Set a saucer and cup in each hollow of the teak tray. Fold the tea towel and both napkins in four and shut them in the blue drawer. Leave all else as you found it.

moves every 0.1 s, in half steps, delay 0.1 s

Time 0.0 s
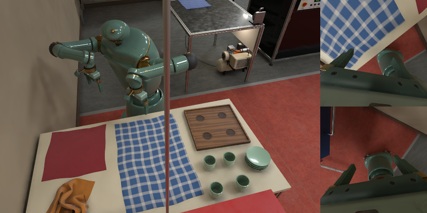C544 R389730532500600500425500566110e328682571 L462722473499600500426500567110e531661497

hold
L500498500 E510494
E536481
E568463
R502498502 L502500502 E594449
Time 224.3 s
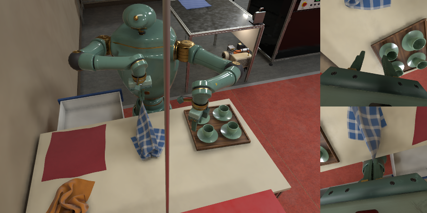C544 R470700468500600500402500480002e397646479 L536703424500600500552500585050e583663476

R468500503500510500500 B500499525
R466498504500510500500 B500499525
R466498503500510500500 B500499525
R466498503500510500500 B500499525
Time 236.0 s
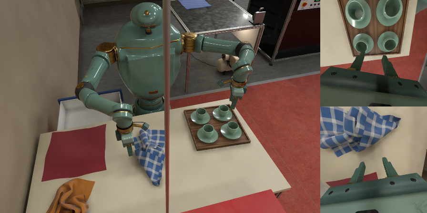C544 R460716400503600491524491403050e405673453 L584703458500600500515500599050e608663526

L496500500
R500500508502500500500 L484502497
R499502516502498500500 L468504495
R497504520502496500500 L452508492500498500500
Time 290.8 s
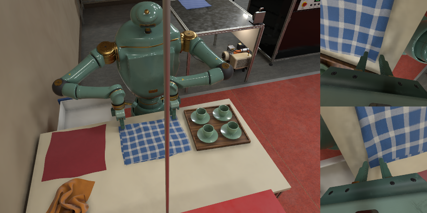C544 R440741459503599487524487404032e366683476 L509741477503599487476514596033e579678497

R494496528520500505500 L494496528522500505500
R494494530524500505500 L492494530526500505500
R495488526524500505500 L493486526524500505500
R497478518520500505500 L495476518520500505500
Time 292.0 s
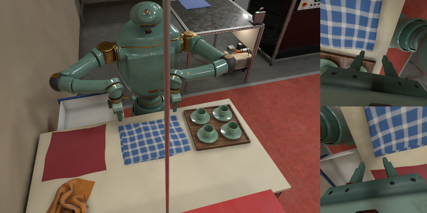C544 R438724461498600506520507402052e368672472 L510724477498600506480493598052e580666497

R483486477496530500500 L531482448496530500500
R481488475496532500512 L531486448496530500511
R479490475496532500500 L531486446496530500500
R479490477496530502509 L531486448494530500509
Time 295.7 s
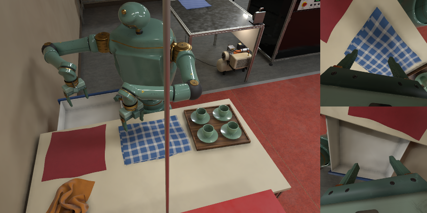C544 R378719486500600501426500433088e334668542 L458716439500600501575500567089e531669448

R570502487500510500500 L527502479500512500500
R570502487500508500500 L529504478500512500497
R570502487500508500500 L529504478498512501500
R570502487499510498500 L527502479498512501500
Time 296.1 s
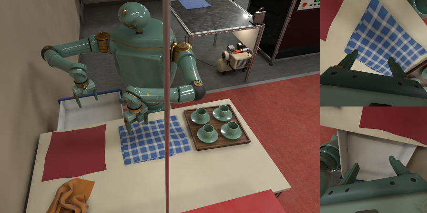C544 R394719483500600501421500439088e338667529 L465717433500600501581499559086e536671449

R570500487499510498500 L527502479500512500500
R570500487500510500497 L527504479500512500500
R570502487500510500500 L528504476500512500500
R570502487499510498500 L528502476500512500500
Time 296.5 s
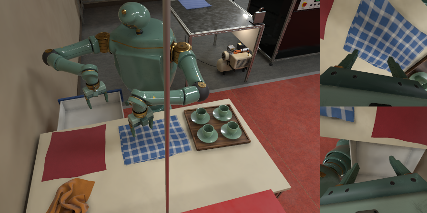C544 R409720480499600501417500445085e346665516 L470718428500600501586500551086e540673450

R570502487499508498500 L527502479500512500500
R570500487499508498500 L527502479498510501500
R570500487499510498500e554500453 L527504479498510501500
R570502487500510500500e557500454 L526506481499512498500
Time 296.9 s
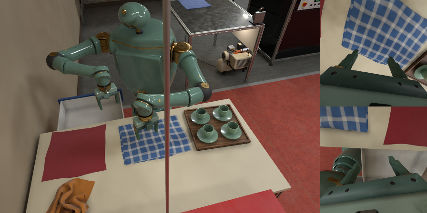C544 R424720477500600501413500451085e357663504 L476719423499600500590500544086e544674451

R570504487498510501500e556498456 L523508483499512498500
R569504485497508499500 L521508484500512500500
R569506485499510498500 L520510487498510501500
R568510484499510498500 L518512488498510501500
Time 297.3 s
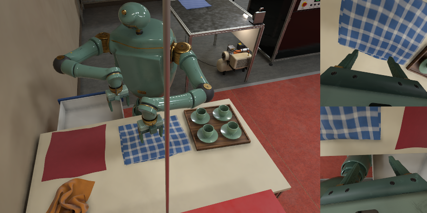C544 R437721475499600500410499457085e370662495 L481720419500600500593500537086e546677451

R567516482499510498500 L518516491500508500500
R565520481500508500500 L514518492500506500500
R564522479500508500500 L512522496500504500500
R564522479499510498500e560522481 L512522496500504500500
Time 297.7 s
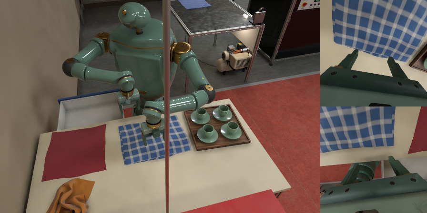C544 R454725471499600501407499464085e384663488 L485724417500600500595500530086e548679452

R564522479499510498500e560524486 L510522497500504500500
R562522480499510498500e561520487 L508522498500504500500
R558520480497508499500e559518491 L507522501500504500500
R551520484497508499500 L507522501500504500500
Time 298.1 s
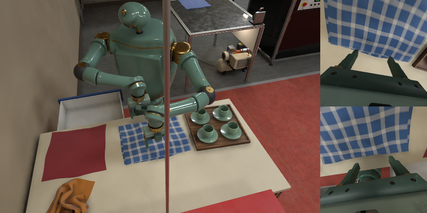C544 R467729466500600501404500471085e398667485 L487729416500600500596500527086e549683453

R539514488499506498500 L506514499
R527510490500504500500 L503510501498502501500
R515504494 L500504500
hold
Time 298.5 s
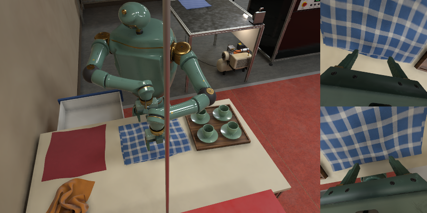C544 R476733463499600501403500476085e408669484 L488733415499600500597500524086e550685454

hold
hold
hold
hold
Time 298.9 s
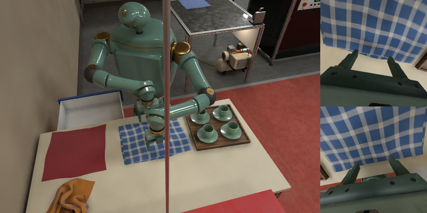C544 R477733463499600500403500476085e408670484 L488733415499600500597501524086e550685454

R498500501 L498500501
hold
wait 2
R500504500 L499504503
R502512499 L499512503
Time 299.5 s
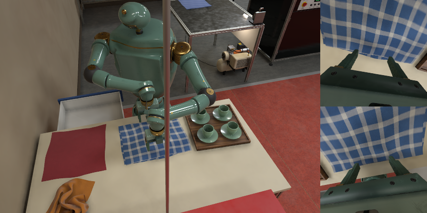C544 R477733463500600500403500476085e408670484 L488733415499600500597501524086e550685454

R502520499 L498520501501500497500
R502524499 L498524501
R500528500499500498500 L496526502
R502528499 L496526502
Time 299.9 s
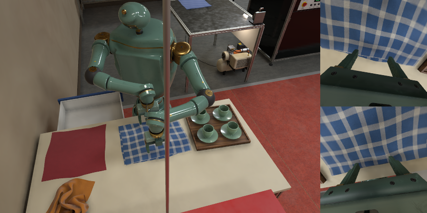C544 R477737462500600500403500476085e409672484 L487737416500600500597500524086e549687455

R501524497 L498524501
R500522500 L500522500
R498516501 L501516502500502500500
R501512502 L501510502
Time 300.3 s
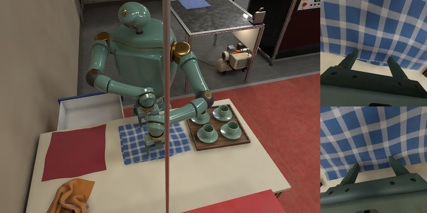C544 R477743462500600500403500476085e409676485 L487743416500600501597500524086e548690455

R501506502
hold
L498500501
hold
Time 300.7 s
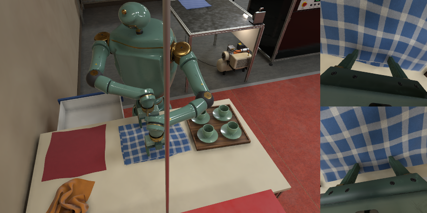C544 R477744462500600500403500476085e409678485 L487744416500600500597500524086e548691456

hold
R500502500 L501502502
R500506500 L501504502
R501506502 L500506500
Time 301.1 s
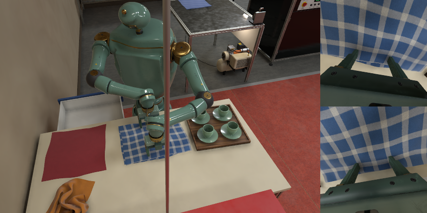C544 R477745462500600500403500476085e409678485 L487745416500600500597500523086e548691456

R499506503 L500508500
R498506501 L501510502500500500497
R500508500
L503508501
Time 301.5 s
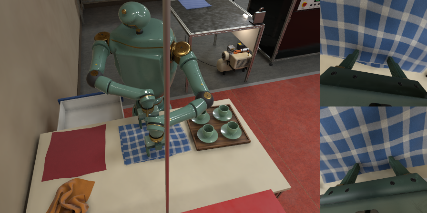C544 R477746462500600500403500476084e409678485 L487745416499600500597501523083e548692456

R500508500
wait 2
R500508500500500500490 L503508501501500497490
R500506500500500500490 L503508501501500497490
R500506500500500500490 L503508501501500497497
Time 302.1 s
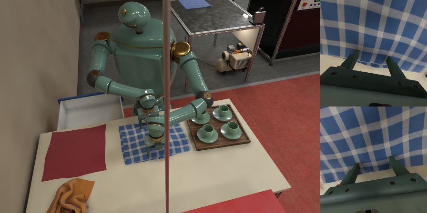C544 R478746462500600500403500476076e410678485 L487745416500600500597500523074e548692456

L503506501502500499503
R500506500500500500492 L501508502502500499492
L500508500501498497490
hold
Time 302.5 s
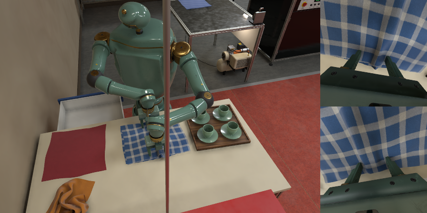C544 R478746462500600500403500476068e410678485 L487745416500600500597501524067e548692456

L503508501502500499503
R498508501500500500493 L503508501502500499495
hold
hold
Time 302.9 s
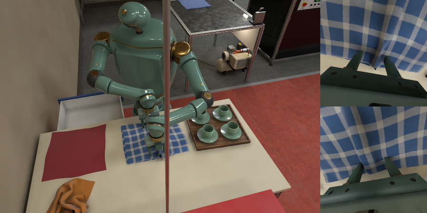C544 R478746462500600499403500476061e409678485 L487745416500600500597500524062e548692456

R500506500
R500506500500500500492 L503508501501500497492
hold
hold
L503508501502500499500
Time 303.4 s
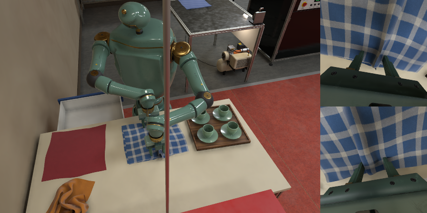C544 R478746462500600499403500476054e409678485 L487745416500600499597500524054e548692456

R500508500502500499493 L503508501502500499493
hold
R498506501
hold
R500506500500500500492 L503510501501500497490
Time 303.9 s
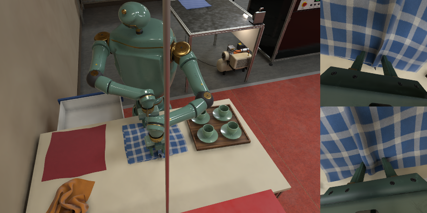C544 R477746462500600500403500476047e409678485 L487745416500600500597500524048e548692456

R500508500 L503508501501500497490
L503508501502500499503
R500506500
R500506500500500500493 L503508501502500499490
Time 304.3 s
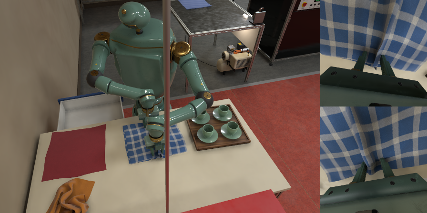C544 R477746462500600500403500476040e409678485 L487745416500600500597500524041e548692456

L503510501501500497490
R500508500 L503508501
hold
R500506500500500500492 L503508501502500499494
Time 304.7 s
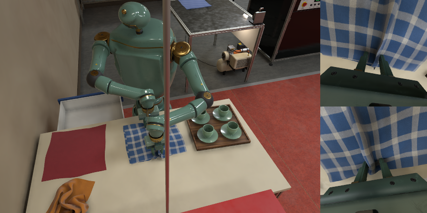C544 R477746462500600499403500476033e409678485 L487745416500600499597500524033e548692456

hold
hold
R500508500
R500508500502500499492 L503510501502500499490
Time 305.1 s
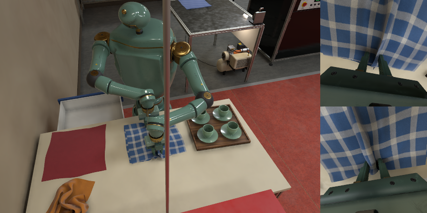C544 R477746462500600499403500476026e409678485 L487745416500600500597500524028e548692456

L503508501502500499490
R500506500 L500508500
hold
R500508500500500500490 L500508500500500500492
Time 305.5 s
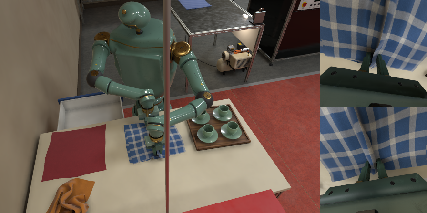C544 R477746462500600500403500476020e409678485 L487745416500600500597500523019e548692456

R500508500500500500490
hold
R500506500
R500500500 L499500498
R499500498500500500508
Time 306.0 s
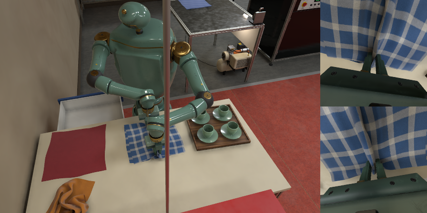C544 R478746462500600500403500476015e409678485 L487745416500600500597500523013e548692456

L500502500
hold
hold
R500502500500500500490 L500502500500500500494
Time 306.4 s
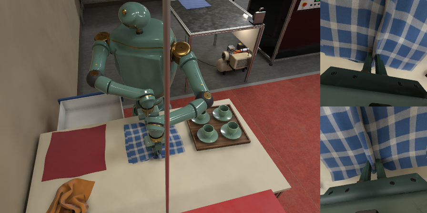C544 R477746462500600500403500476015e409678485 L487745416500600500597500523011e548692456

L500502500500500500494
hold
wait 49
R499496503 L500496500
R499490503 L500488500
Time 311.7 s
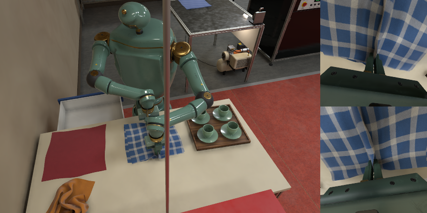C544 R478746462501600500403500476004e409678485 L487745416500600500597500523004e548692456

R500482500 L500480500
R501476502 L501476502
R501474502 L501474502
R500474500 L498474501
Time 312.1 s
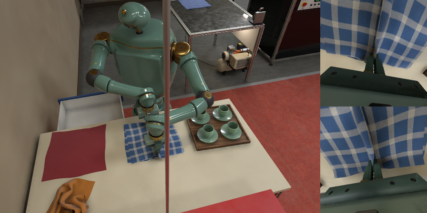C544 R477742462500600500403500476004e409676485 L487742416500600500597500523004e548690455

R500472500 L498474501
R501474502 L498474501
R501474502 L501474502
R501474502 L501474502
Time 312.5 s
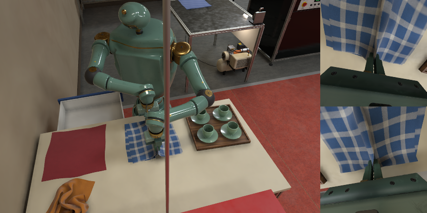C544 R478737462501600500403500476004e409672484 L487737416500600500597500523004e549687454

R499474503 L500474500
R498474501 L498476501
R500474500 L498474501
R501474502 L501474502
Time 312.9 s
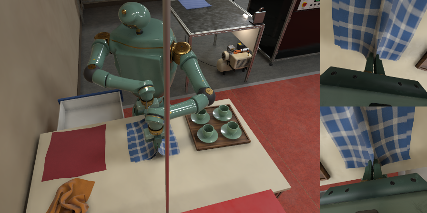C544 R477731462500600500403500476004e408668484 L487731416500600500597500524004e549684454

R501478502 L501478502
R501480502 L500480500
R500482500 L500484500
R500488500 L501486502
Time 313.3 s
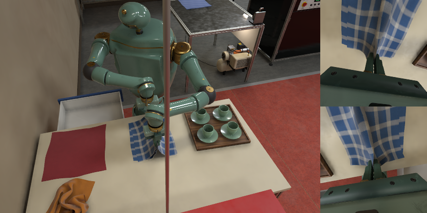C544 R478727462500600500403500476004e408665484 L487727416500600500597500524004e549681453

R500494500
hold
R499498503
hold
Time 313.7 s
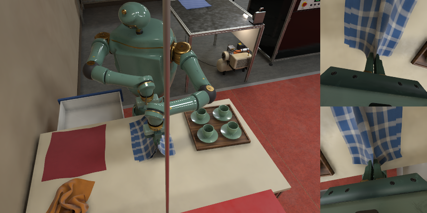C544 R478725462500600500403500476004e408664484 L487725416500600500597500524004e549680453

hold
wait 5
R501492502 L500492500
R501484502 L500484500
R501476502 L501476502
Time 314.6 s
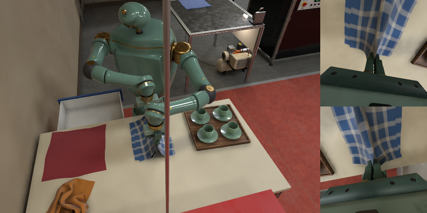C544 R477725462500600500403500476004e408664484 L487725416500600500597500524004e549680453

R501472502 L501472502
R500470500 L501468502
R498470501 L501470502
R499470503 L500470500
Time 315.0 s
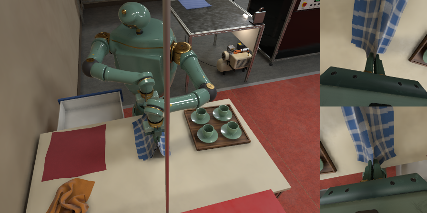C544 R478719462500600500403500476004e408660485 L487719416500600500597500524004e549676452

R501470502 L500470500
R501470502 L500468500
R501470502 L501468502
R500468500 L499468503
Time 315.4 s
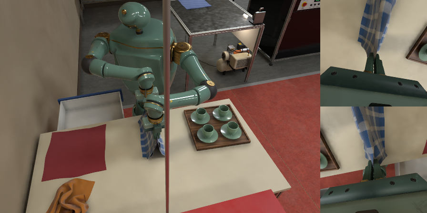C544 R478714462500600500403500476004e408655485 L487714416500600500597499524004e549672452

R501468502 L499470503
R501472502 L499472503501500502500
R499476503 L500474500
R498480501 L500480500
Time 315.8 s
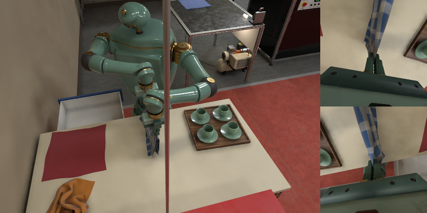C544 R478707462500600500403500476004e409651486 L487707416500600500597500524004e549668452

R500486500 L500486500
R501492502 L501492502
R501496502 L501496502
hold
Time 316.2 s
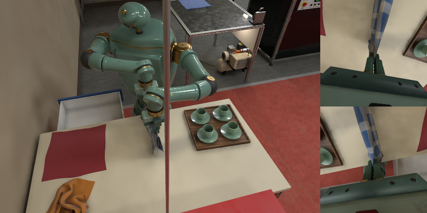C544 R478704462500600500403500476004e409649486 L487704416500600501597500524004e549666452

hold
hold
hold
hold
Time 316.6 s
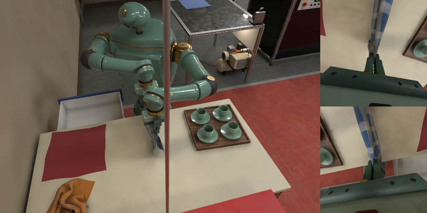C544 R478703462500600500403500476004e409649486 L487703416500600501597500524004e549666452

hold
B500501496
B499503487
B499506475
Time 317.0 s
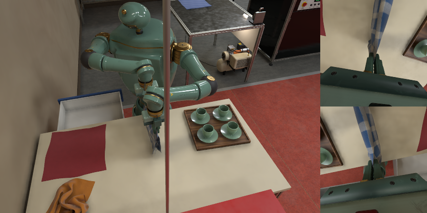C544 R477704462500600500403500476004e409649487 L487703416500600501597500524004e548666451

B498510463
B498512452
B498514443
B498517435
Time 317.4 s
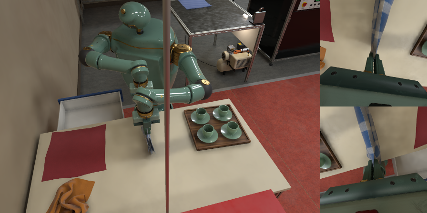C544 R470704462500600500401500487004e404649493 L475703415500600501599500513004e540666444

B497518428
B497519424
B497520423
B498520423
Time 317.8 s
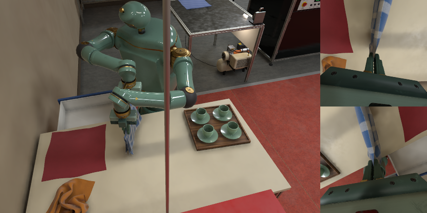C544 R456704463500600500400500508004e398649508 L450703416500600501600500492004e520666431

B498519424
B497518428
B497517433
B498515442
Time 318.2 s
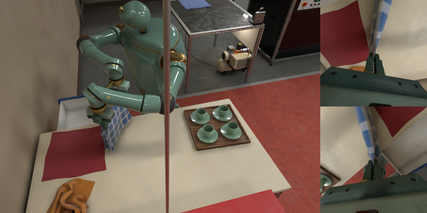C544 R441704468500600500405500530004e395649525 L425704423500600501595500470004e496666423

L500500500499500502500 B498512452
L500500500 B498509462
B499507473
B500504485
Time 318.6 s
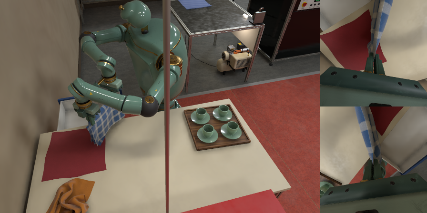C544 R432704473500600500410500544004e394649536 L409704432500600500590500456004e480666420

hold
hold
hold
hold
